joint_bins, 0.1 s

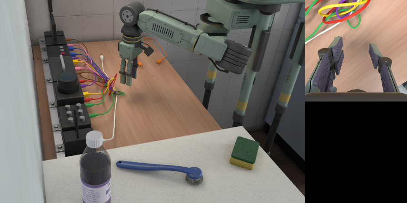R joints -76 105 70 117 -113 -100 1, 612 99 90, 0 0 -100, -72 -69 0, 47. Torso joints 576. Base. Camera 930 1130 714, -31 -77 -56, -94 33 7

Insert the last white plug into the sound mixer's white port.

137 130 127 132 127 130 130 101 128 128 128 128
